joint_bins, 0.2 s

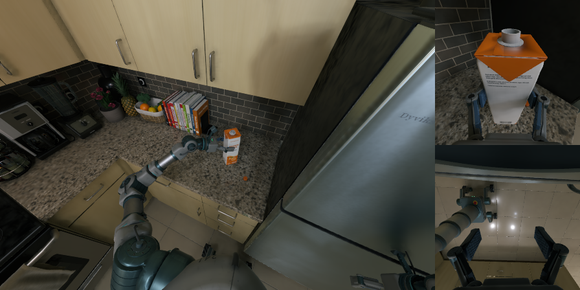R joints 66 116 -53 142 -73 90 -150, 209 -420 191, 0 0 -100, 0 -100 0, 96. L joints 51 50 -40 104 -91 42 -18, 597 149 240, 57 -76 -31, -80 -61 1, 66. Torso joints 420. Base. Head 20 47. Camera 70 26 809, 64 24 -73, 34 -94 0

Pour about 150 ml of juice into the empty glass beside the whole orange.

128 128 128 128 128 128 128 255 126 147 139 143 142 133 131 159 128 128 128 128 128 128
